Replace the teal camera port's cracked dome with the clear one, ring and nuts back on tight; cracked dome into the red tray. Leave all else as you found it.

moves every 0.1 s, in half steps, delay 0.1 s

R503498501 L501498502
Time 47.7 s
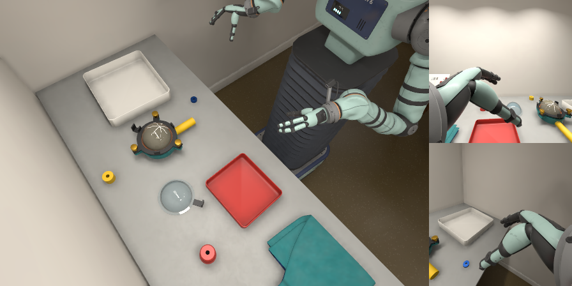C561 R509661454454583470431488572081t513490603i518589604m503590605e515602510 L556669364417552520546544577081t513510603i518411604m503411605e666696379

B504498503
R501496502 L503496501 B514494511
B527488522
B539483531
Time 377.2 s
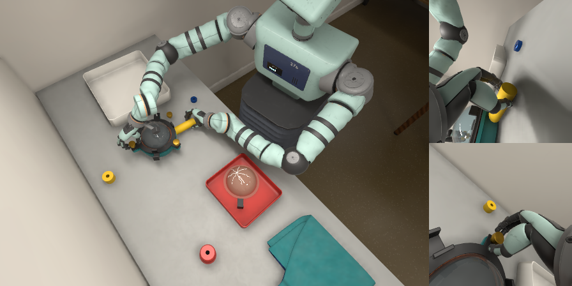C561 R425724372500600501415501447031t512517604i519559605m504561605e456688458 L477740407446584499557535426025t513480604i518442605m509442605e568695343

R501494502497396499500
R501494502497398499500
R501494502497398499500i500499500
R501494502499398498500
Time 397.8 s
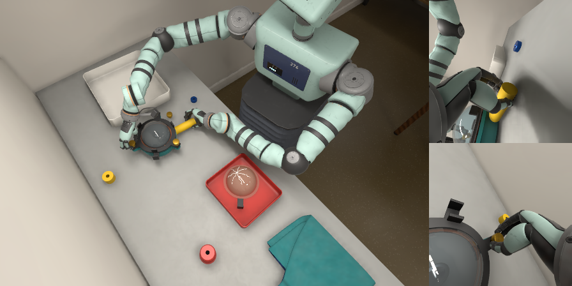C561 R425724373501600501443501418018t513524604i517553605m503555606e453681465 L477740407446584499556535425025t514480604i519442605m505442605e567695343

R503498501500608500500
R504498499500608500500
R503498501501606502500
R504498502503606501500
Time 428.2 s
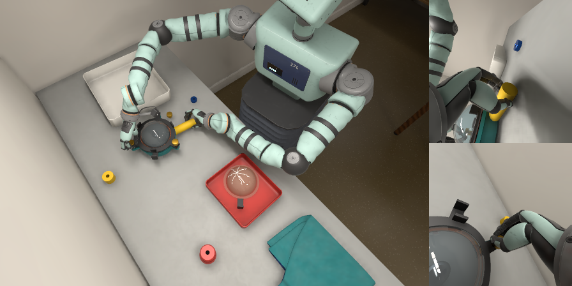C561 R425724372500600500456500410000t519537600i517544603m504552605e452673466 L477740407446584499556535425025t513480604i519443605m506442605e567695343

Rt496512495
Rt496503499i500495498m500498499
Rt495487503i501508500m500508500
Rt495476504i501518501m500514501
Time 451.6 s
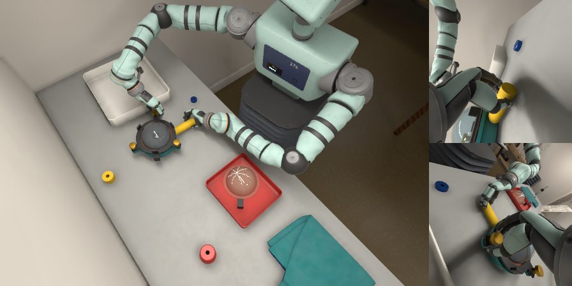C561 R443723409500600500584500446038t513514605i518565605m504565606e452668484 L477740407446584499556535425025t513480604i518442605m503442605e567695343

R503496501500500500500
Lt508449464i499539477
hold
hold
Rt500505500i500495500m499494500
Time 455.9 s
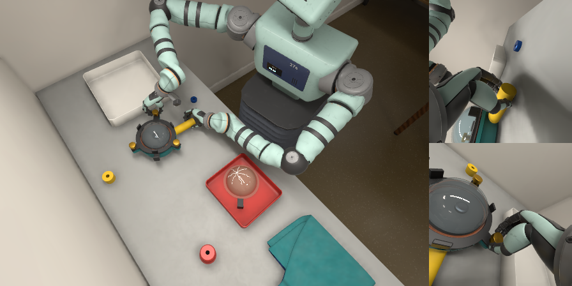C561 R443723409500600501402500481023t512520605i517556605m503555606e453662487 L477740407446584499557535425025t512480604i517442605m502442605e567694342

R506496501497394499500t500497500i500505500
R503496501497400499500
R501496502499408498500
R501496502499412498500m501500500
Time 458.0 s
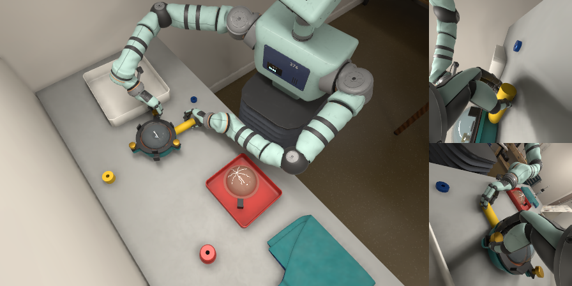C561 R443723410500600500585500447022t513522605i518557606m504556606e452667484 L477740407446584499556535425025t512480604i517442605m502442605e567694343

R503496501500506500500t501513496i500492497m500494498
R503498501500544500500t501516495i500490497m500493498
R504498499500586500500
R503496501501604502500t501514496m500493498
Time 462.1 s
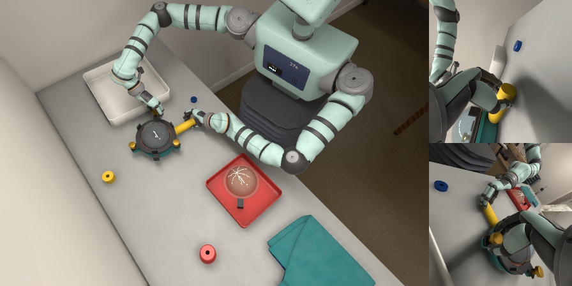C561 R443724409500600499585500447033t513517605i518561605m503562606e452667484 L477740407446584499556535425025t511480604i517442605m502442605e567694343

hold
R503496501t500506500i500495500m500494499
R501496502
Ri500495500m500494500
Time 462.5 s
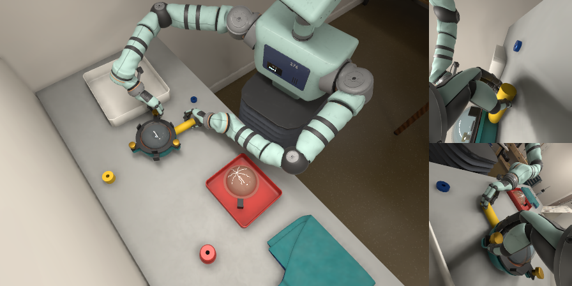C561 R443723410500600500585500447028t513519605i518559605m503560605e452667484 L477740407446584499556535425025t511480604i517442605m502442605e567694343

Rt500505500i500495500m500495500
Rt500504500i499500500m501500500
Rt499500500i500499500m500499500
Rt500506498i499495499m500497499
R503496501500508500500t501512496i500490497m500494498
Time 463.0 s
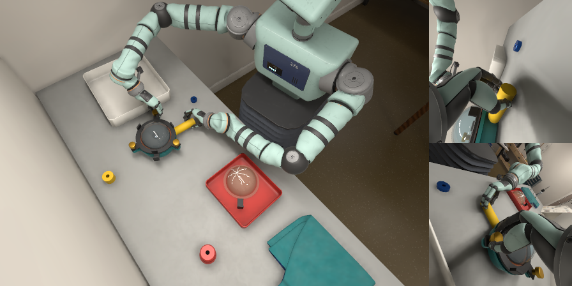C561 R443723410500600500585500447022t513523605i518557606m504557606e452667484 L477740407446584499556535425025t511480604i517442605m502442605e567694343

R503498501500546500500t501516495i499488496m500493497e505480528
R503498501500586500500
R501496502500602500500m500494498
R501498502501604502500
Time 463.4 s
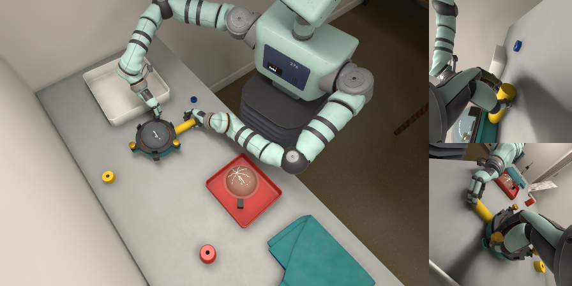C561 R443723410500600501554501416019t513524604i518555605m503555605e454663491 L477740407446584499556535425025t511480604i517442605m502442605e567694343

R501498502501598502500
R501496502498590501500
R501496502498586501500
R503498501498586501500
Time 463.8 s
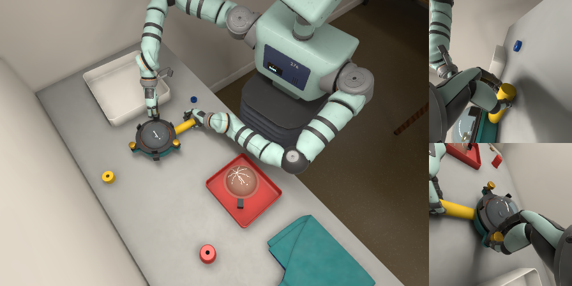C561 R443723410500600502486502401019t513525604i518556605m503556605e458655500 L477740407446584499556535425025t511480604i517442605m502442605e567694343

R502498499498588501500
R500498500498596501500
R500496500499604503500
R499496498501608502500
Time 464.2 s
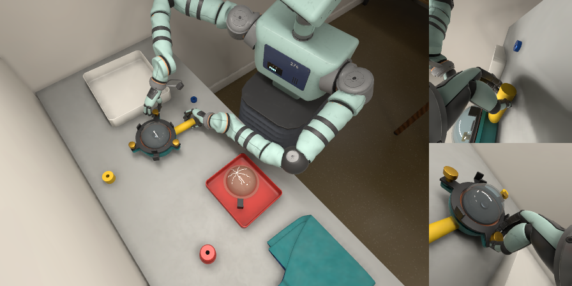C561 R443723409501600500425501434019t514524604i518556605m503555605e457656498 L477740407446584499556535425025t511480604i517442605m502442605e567694343

R500498500501608502500e478518411
R500496500501606502500 Lt511449464i501539477m502526486
R500496500502598503500
R500496500502562503500
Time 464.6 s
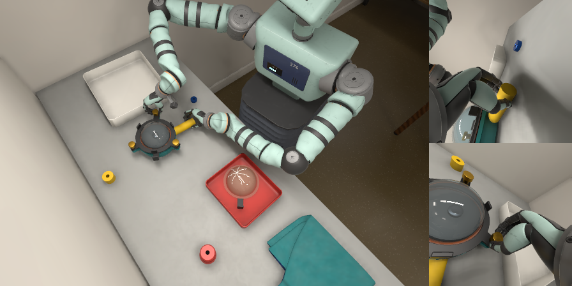C561 R443723409501600499400501508019t513524604i517555605m503555605e452660481 L477740407446584499556535425025t512480604i517442605m504442605e567694343

Lm500524488
hold
hold
R503496501500498500500t500512497i500493498m500496499 Lm502525487
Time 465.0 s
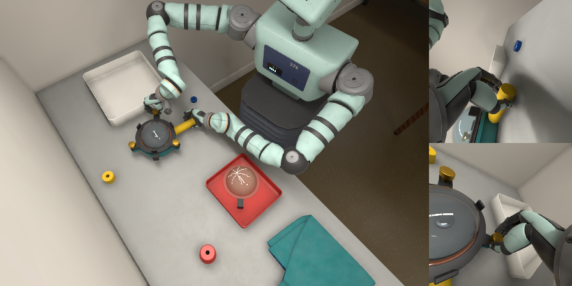C561 R442723409500600500403500525019t513523604i517554605m503554605e452659474 L477740407446584499556535425025t511480604i516442605m501442605e567694343

R503496501500488500500t500504499i500498499m500499499
R504498502502452499500t500499500i500501500m500501500
R506498501502414499500t500499500 Lm500524488
R506498501500396500500t500498500i500502500m500502500
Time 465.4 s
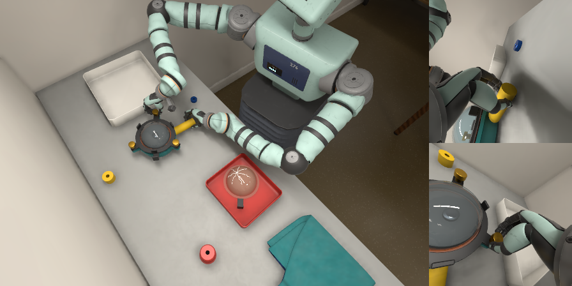C561 R443724409500600501400500501021t513522604i518556605m503555605e452660478 L477740407446584499556535425025t512480604i517442605m505442605e567694343

R504496502497392499500t499498500i500502500m500503500e521482583
R504496502499392498500t499495500i500505500m500505500 Li501539478m503525487
R506496501499394498500i500505500
R504496499499400498500t500497500
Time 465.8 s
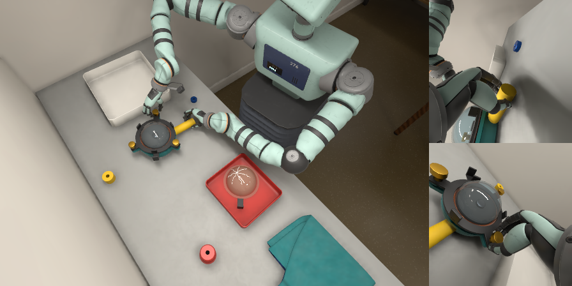C561 R443724410501600502430502428028t513519604i517559605m503559605e456657495 L477740407446584499556535425025t511480604i516442605m501442605e567693343

R501494502497408499500i500501500m501502500
R501496502497412499500
R500496500497412499500
R499494498497410499500
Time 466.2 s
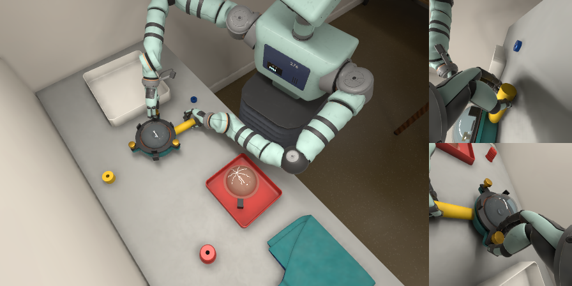C561 R443724410500600502484502401033t513517604i517562605m504562605e458655500 L477740407446584499556535425025t511480604i517442605m502442605e567694343

R501494497498402497500
R503496498498396497500
R503496501499394498500
R503494501499406498500e483530426
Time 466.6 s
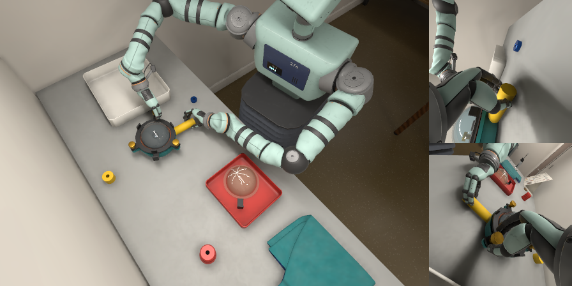C561 R443724410500600501562501422033t513517604i517561605m504562605e455662493 L477740407446584499556535425025t511480604i517442605m502442605e567694343

R503494498499446498500
hold
hold
Rt500502500m500499500
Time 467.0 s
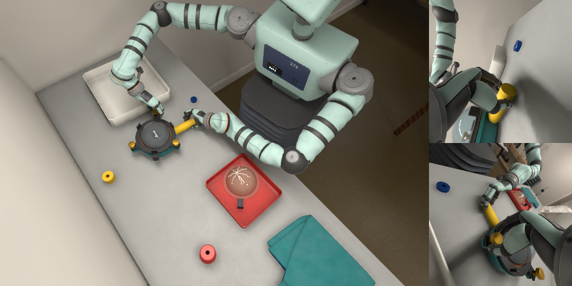C561 R443723410501600500585499447033t513517604i517561605m504562605e452666484 L477740407446584499556535425025t512480604i517442605m502442605e567694343

Rt500505500i500496500m500495500
Rt500505500
R503496501t500505500i500496500m500495500
Rt500504500i500496500m500495500
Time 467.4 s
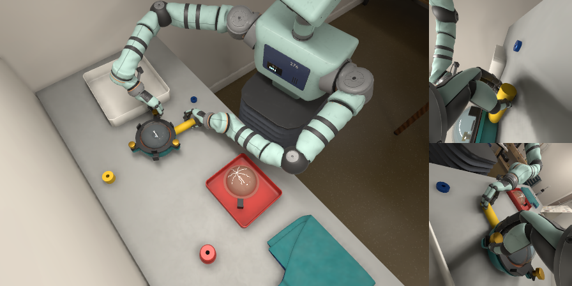C561 R443723410501600500585500447025t513521605i517558605m504558605e452666484 L477740407446584499556535425025t511480604i517442605m502442605e567694343

R503496501t500499500i500496500m500495500
Ri500496500m500498500
Rt500503499i501500500
Rt501510498i500496499m500498499
Rt501516496i500493498m500495498
Rt501517495i499490497m500494497
Rm500493498
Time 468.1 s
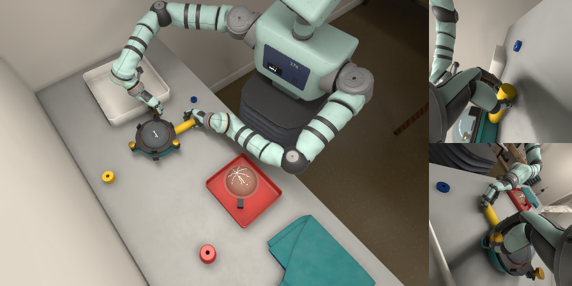C561 R443723410501600500585500447019t513523604i518555605m503555605e452666484 L477740407446584499556535425025t511480604i517442605m502442605e567694343

Ri499490497
Rt501512497i500492498m500495498
Rt501511497i500493498m500495498
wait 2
R503496501501532502500i499494498
R504496499501576502500
R503496501500600500500
R503498501498606501500t501514496i500492498
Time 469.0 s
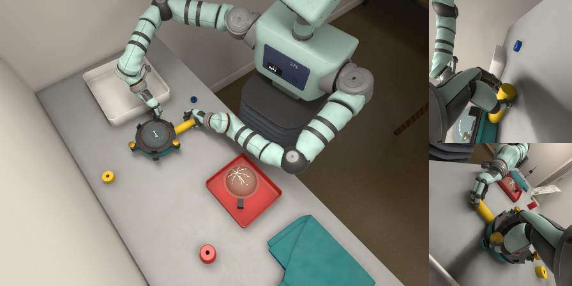C561 R443723410500600501560501420019t512523604i518555605m503555605e454664490 L477740407446584499556535425025t511480604i517442605m502442605e567694343

R503498501499602503500t502515496i500491498m500494498
R503496501498592501500t502516496i499490497
R503498501497586499500
R504498499500586500500m501494498
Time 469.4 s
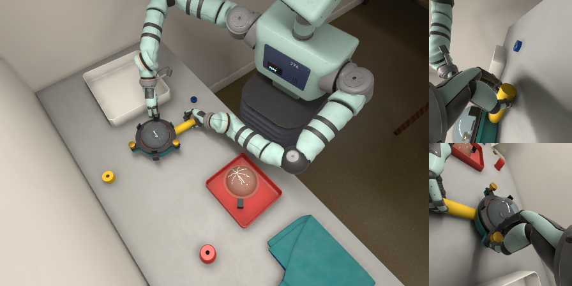C561 R443724410500600501490501400019t513524604i518555605m503555605e457656500 L477740407446584499556535425025t511480604i517442605m502442605e567694343

R504498499500586500500
R502498499498592501500e487510475
R502498499499602503500
R502498499499608503500
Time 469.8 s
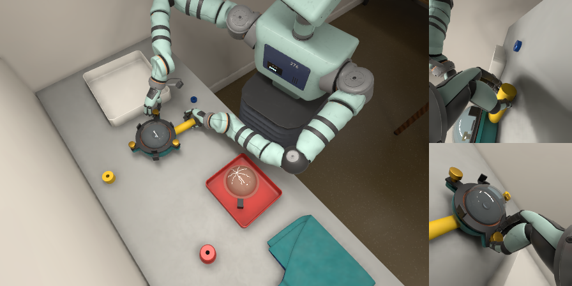C561 R443723409501600501430501429019t512524604i517555605m503555605e457655498 L477740407446584499556535425025t511480604i517442605m502442605e567694343

R502498499501608502500e477520417
R500498500501608502500
R500496500502606503500
R502496499502574503500
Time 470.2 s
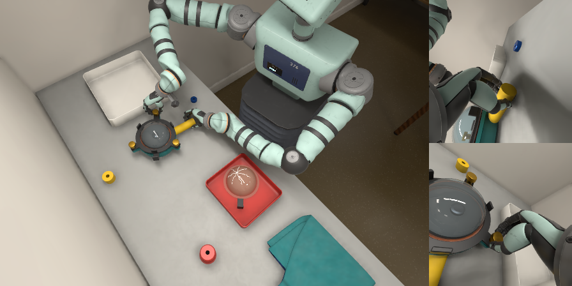C561 R443724409501600499400501503019t513523605i517555605m504554605e452659483 L477740407446584499556535425025t512480604i517442605m502442605e567694343

R502496499502530503500
hold
hold
hold
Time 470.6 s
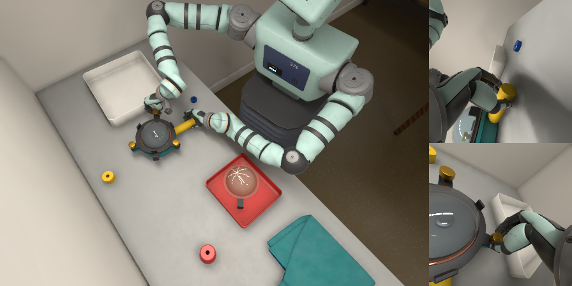C561 R443723409500600500403500525019t512523605i517555605m503555605e452659474 L477740407446584499556535425025t512480604i517442605m502442605e567694343

hold
R500498500
hold
R501498502500502500500
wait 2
R503498501500496500500t501511497i500494498m500496498
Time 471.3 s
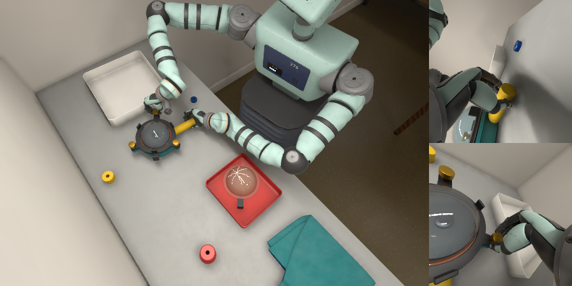C561 R443724409500600500403500526019t512523605i517554605m503554605e452659474 L477740407446584499556535425025t512480604i517442605m502442605e567694343

R503498501500486500500t500503500i500499500m500499500
R503498501500452500500t500499500i500501500m500501500
R504498499500414500500t500499500i500501500m500502500
R504498499500396500500t500498500i500502500m500502500e513494583
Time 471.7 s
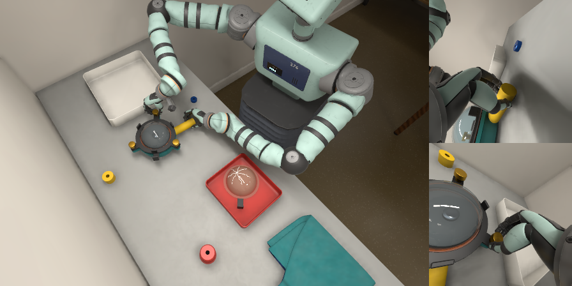C561 R443724409501600500400501500022t513522605i518556605m503556606e452660478 L477740407446584499556535425025t512480604i517442605m502442605e567694343

R504496502500394500500t499498500i500502500m500503500
R504496502500392500500t500494500i500506500m500505500
R504496502499394498500t500496500i500504500m500505500
R504496502496402498500
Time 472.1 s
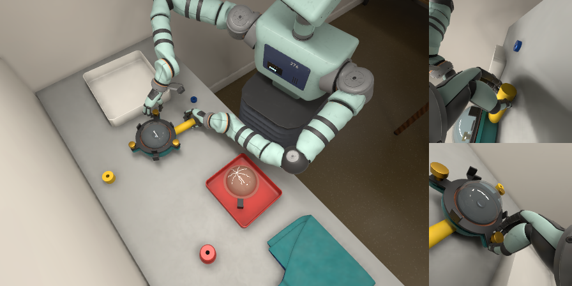C561 R443724409500600502430502428029t512518605i518560605m503560605e456657495 L477740407446584499556535425025t512480604i517442605m502442605e567694343

R503496501496410498500i500501500
R500496500497414499500
R498494501497416499500
R500494500499416498500
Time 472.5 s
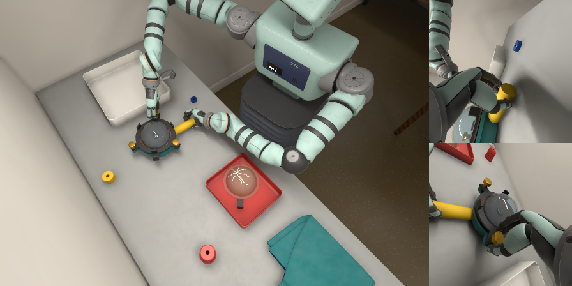C561 R443724410500600502491501400033t513516605i518562605m503562605e458655500 L477740407446584499556535425025t512480604i517442605m502442605e567694343

R502496499499406498500
R504496499499398498500
R504494499499394498500e479538430
R503496498499400498500
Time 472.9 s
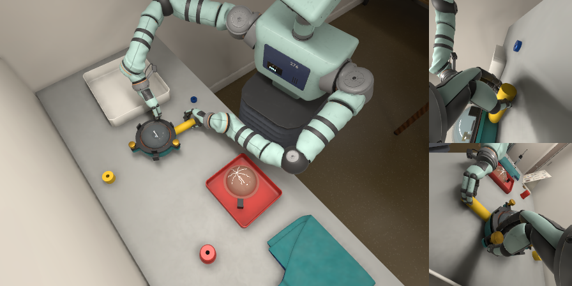C561 R443724410499600501559501420033t513516605i518562605m503562605e455662494 L477740407446584499556535425025t512480604i517442605m502442605e567694343

R502496499499438498500
R503496501
hold
hold
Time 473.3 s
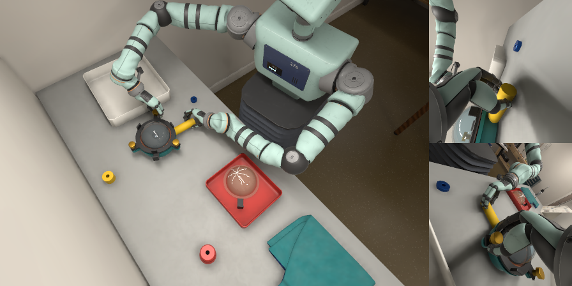C561 R443724410500600500585499447033t513516605i518562605m503562605e452666484 L477740407446584499556535425025t512480604i517442605m502442605e567694343

hold
hold
R503496501t500507500i500496501m500494500
R502496503i500496501
Rt500507500i500495500
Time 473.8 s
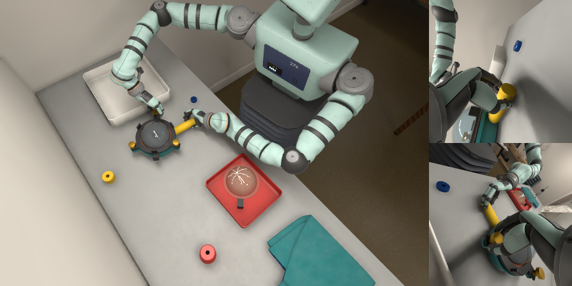C561 R443724410500600500585500447029t513519605i518560606m503560606e452666484 L477740407446584499556535425025t512480604i517442605m502442605e567694343

Rt500506500i500492500m500494500
Rt500501499i500492499m500499499 Lt511448463i501539477
Rt500503499i500498499m500499499
R503496501501498502500t501509497i500495498m500497498
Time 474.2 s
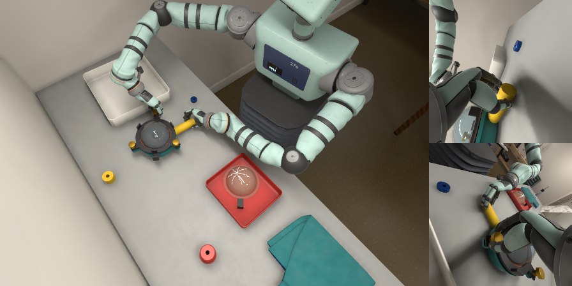C561 R443724410500600500585500447021t513523605i518556606m503556606e452666484 L477740407446584499556535425025t512480604i517442605m502442605e567694343

R503496501501506502500t501516495i500492497m501495498
R503496501500546500500t501513497
R503496501500586500500
R503496501500602500500t501513497i499492498m500495499
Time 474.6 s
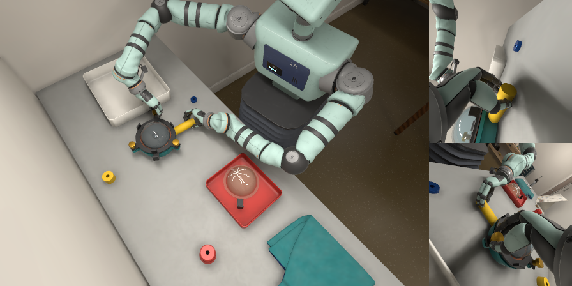C561 R443724410500600501570501428019t512524604i519555605m504556605e453665488 L477740407446584499556535425025t512480604i517442605m502442605e567694343

R503496501499606503500t502515496i499491498
R503496501499600503500t502516495i499490497m500494498
R503498501498590501500i499488497m500493498
R503498501497586499500t502516495i498488496
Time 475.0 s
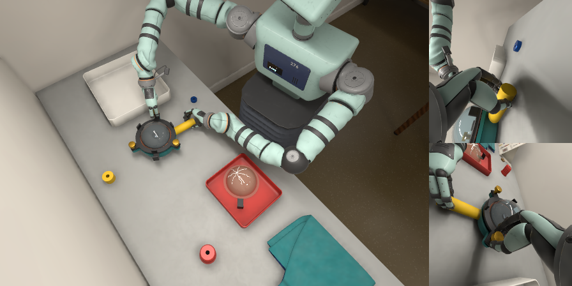C561 R443724410500600502501502400019t513525604i519556606m504557605e457657499 L477740407446584499556535425025t512480604i517442605m502442605e567694343

R503496501498586501500
R502498499500586500500e494500480
R500498500498594501500
R500496500499604503500
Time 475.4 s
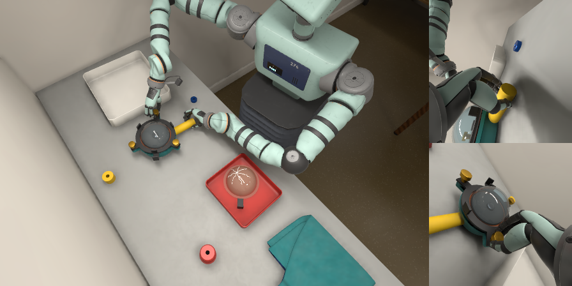C561 R443724410501600501440502420019t513525604i518556605m503556605e457654499 L477740407446584499556535425025t512480604i517442605m502442605e567694343

R499496498499608503500
R498496501501608502500
R498496501502608503500
R500496500504600502500e489500403
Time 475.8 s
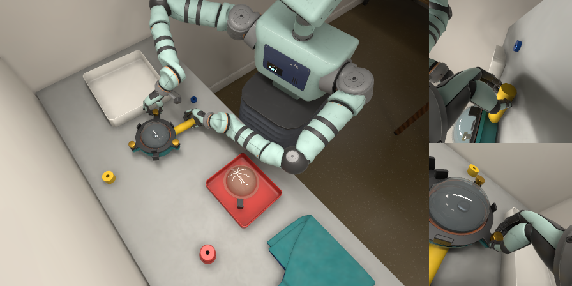C561 R443724410501600499401501489019t515524605i517556605m503555605e453658486 L477740407446584499556535425025t512480604i517442605m502442605e567694343

R500496500502562503500
hold
hold
R502496503500500500500
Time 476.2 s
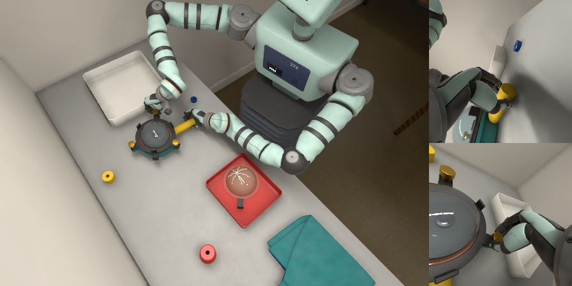C561 R443724409500600500403500526019t514524605i517555605m503555605e452658474 L477740407446584499556535425025t512480604i517442605m502442605e567694343

Rt500513496i500492498m500497499
R503496501500496500500t500504499i500497499m500499499
R503496501500486500500t500499500i500501500m500501500
R503498501500450500500t500499500m500501500
R504498502500414500500t500498500i500502500m500502500
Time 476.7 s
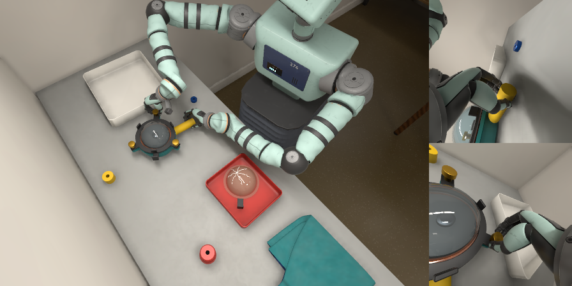C561 R443724409500600500402500522021t514523605i518556605m503555605e452658474 L477740407446584499556535425025t512480604i517442605m502442605e567694343

R504496502499398498500t499498500i500502500m500503500
R504496499499392498500t499494500i500506500m500506500
R504496499498390501500i500506500
R506496501497392499500t499497500i500503500
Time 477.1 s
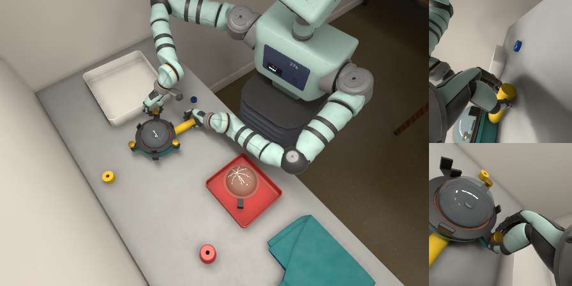C561 R443724410501600501407501463025t514520605i518558605m503558605e454658491 L477740407446584499556535425025t511480604i517442605m502442605e567694343

R504494502497400499500
R501494502497410499500
R500494500497414499500
R499494498497414499500
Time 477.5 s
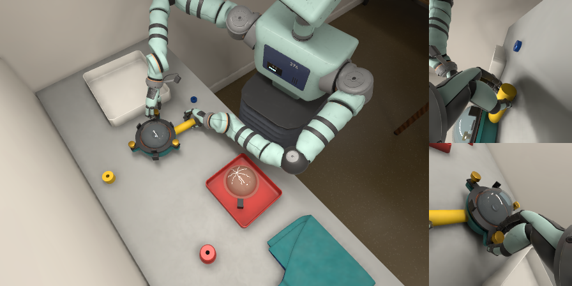C561 R443724410500600502467502406033t513517605i518562605m503562605e458655500 L477740407446584499556535425025t511480604i517442605m502442605e567694343

R499494498497414499500e488516479
R502494499497406499500
R503494498497398499500
R503496501499394498500
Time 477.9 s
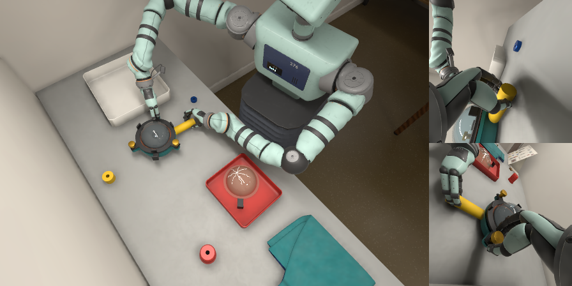C561 R443724410499600501533502406033t513517605i518562605m503562605e456658497 L477740407446584499556535425025t511480604i517442605m502442605e567694343

R502496499499400498500
R502496499499438498500
R503496501500478500500
hold
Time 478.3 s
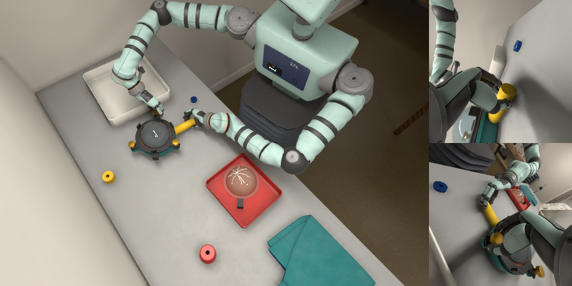C561 R443724410501600500584499446033t513517605i518562605m503562605e452666485 L477740407446584499556535425025t511480604i517442605m502442605e567694343

hold
R503496501t500505500i500497500m501497500
R501496502t500508500i500494500m501495500
Rm500495500
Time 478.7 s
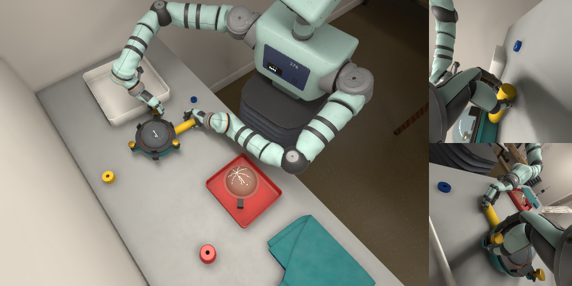C561 R443724410500600500585500447032t513517605i518561605m503562605e452666484 L477740407446584499556535425025t511480604i517442605m502442605e567694343

Rt499506500i500494500m500495500
Rt499501500i500494500m500495500
Rt500504499i500497500m500499500
Rt501510497i500494498m500498499
R501498502501508502500t501517495i500491497m500496498
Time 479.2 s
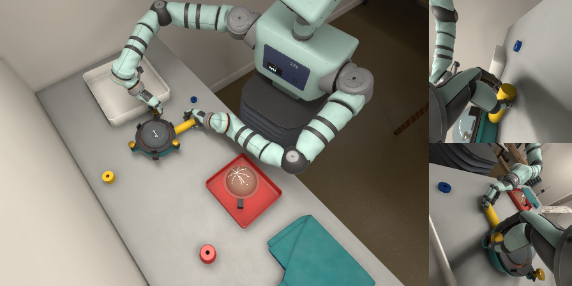C561 R443724410500600500585500447021t513522605i518556606m504557606e452666484 L477740407446584499556535425025t511480604i517442605m502442605e567694343

R503498501501546502500t501518494i499489496m500495498e506482530
R503496501500584500500t501518494i499489496m500493497
R503496501498602501500m500494498
R503498501499606503500t502517495
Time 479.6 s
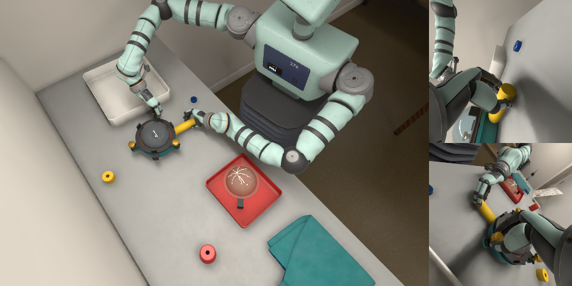C561 R443724411500600501563501422019t512525604i518555605m503557605e454662491 L477740407446584499556535425025t511480604i517442605m502442605e567694343

R500496500500600500500i499488497
R500496500498590501500
R503498501498586501500
R503498501498586501500
